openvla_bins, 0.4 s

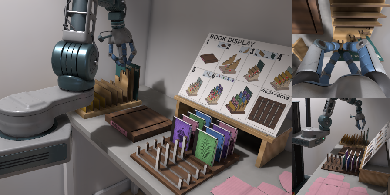R -105 -165 1157, 10 87 49, 8 -50 86, 21, tips 0 -20 158, 20 0 157, 0 20 157, -20 0 157. Base. Camera 492, 8 -93 -36

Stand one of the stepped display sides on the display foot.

120 152 149 129 129 127 33 128 128 128 128 128 128 128 128 128 128 128 128 128 128 128
